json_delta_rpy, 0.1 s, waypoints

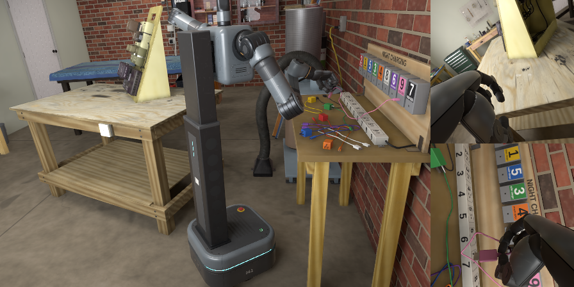R 515 -236 1033, 22 -66 -72, 97 5 25, 0, tips 17 36 107, 24 51 108, 6 44 70, -13 41 62. L 182 523 1061, -5 17 -98, 81 -56 -14, 14, tips 17 -25 108, 26 -67 109, 6 -44 75, -13 -40 66. Base. Camera -643 -1356 1438, 37 84 -39, 90 -43 -8

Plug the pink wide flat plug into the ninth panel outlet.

{"right": {"position": {"x": -57.8, "y": -87.8, "z": -0.6}, "rotation": {"roll": -12.3, "pitch": -3.4, "yaw": -13.2}, "thumb": {"thumb_x": 0.7, "thumb_y": 3.2, "thumb_z": -1.4}, "index": {"index_x": 0.1, "index_y": -2.8, "index_z": -2.0}, "middle": {"middle_x": 0.0, "middle_y": 0.1, "middle_z": -0.6}, "ring": {"ring_x": 0.0, "ring_y": 0.0, "ring_z": 0.1}}, "left": {"position": {"x": 0.0, "y": -0.2, "z": 0.3}, "thumb": {"thumb_x": 0.0, "thumb_y": -0.2, "thumb_z": 0.0}, "index": {"index_x": 0.4, "index_y": -1.0, "index_z": 0.0}, "middle": {"middle_x": 0.0, "middle_y": -0.8, "middle_z": -0.1}, "ring": {"ring_x": -0.2, "ring_y": 0.0, "ring_z": 0.1}}}
